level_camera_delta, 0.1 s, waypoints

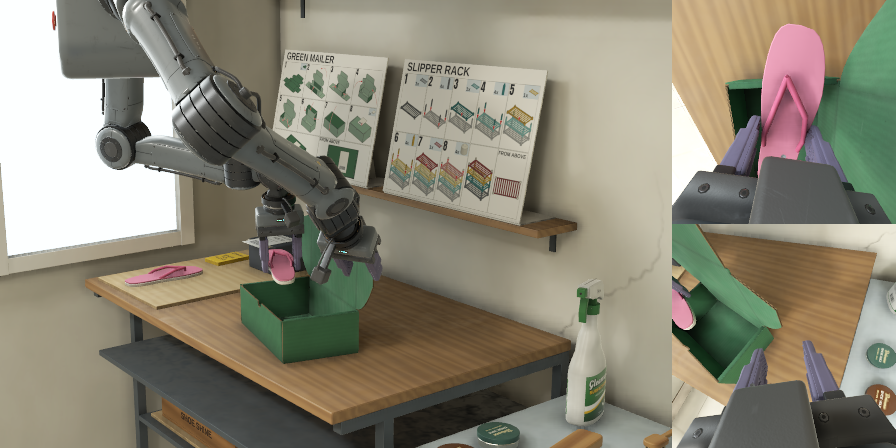R 45 490 1759, 25 68 69, 92 4 -38, 45. L -116 558 2044, 1 99 15, 99 -4 16, 56. Base. Camera 695, 0 23 97, 100 0 0

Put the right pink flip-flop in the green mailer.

R500500500500500500500 L539507433492484502495 B500500500
